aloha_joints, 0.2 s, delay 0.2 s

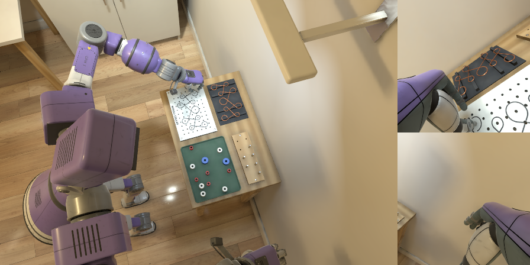R joints 21 117 20 111 102 -61 32, 473 -339 402, 0 0 -100, 100 0 0, 96, tips 15 -12 123, 21 106 124, 4 106 125, -13 107 122. L joints 92 78 -94 107 42 -38 56, 493 360 59, 2 0 -100, -100 -1 -2, 9, tips 15 -29 124, 15 -64 126, 7 -43 69, -10 -41 61. Torso joints 433. Base. Camera 333 -258 1298, 9 32 -94, 96 -27 0
[1.607, 1.354, -1.643, 1.875, 0.729, -0.656, 0.977, 0.09, 0.015, -0.029, 0.124, 0.015, -0.064, 0.126, 0.007, -0.043, 0.069, -0.010, -0.041, 0.061, 0.370, 2.044, 0.358, 1.934, 1.780, -1.065, 0.560, 1.00, 0.015, -0.012, 0.123, 0.021, 0.106, 0.124, 0.004, 0.106, 0.125, -0.013, 0.107, 0.122, 0.433, 0.000, 0.000, 0.000]

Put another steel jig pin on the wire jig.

[1.677, 1.128, -1.642, 1.864, 0.684, -0.851, 1.118, 0.09, 0.015, -0.030, 0.124, 0.015, -0.064, 0.126, 0.007, -0.043, 0.072, -0.010, -0.040, 0.066, 0.374, 2.044, 0.358, 1.934, 1.781, -1.067, 0.560, 1.00, 0.015, -0.012, 0.123, 0.021, 0.106, 0.124, 0.004, 0.106, 0.125, -0.013, 0.107, 0.122, 0.432, 0.000, 0.000, 0.000]
